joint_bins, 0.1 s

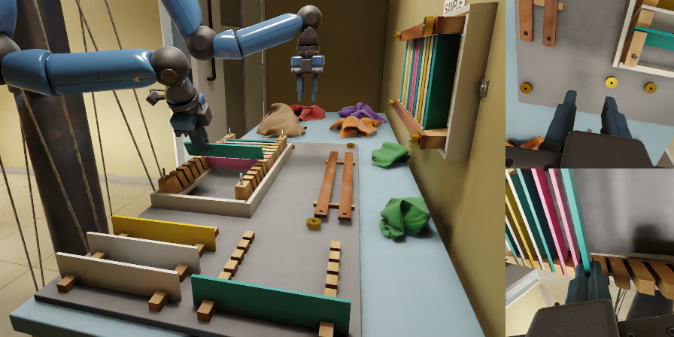R joints -23 -16 107 30 -80 21, 316 2 119, 0 53 -85, 0 -85 -53, 5. L joints 15 18 88 0 -107 -105, 527 338 194, 0 0 -100, -100 0 0, 32. Torso joints 831. Base. Camera 667 -728 328, -28 90 -32, 96 28 -3

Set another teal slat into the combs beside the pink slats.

127 128 126 128 131 128 0 128 128 128 128 128 128 86 128 128 128 128
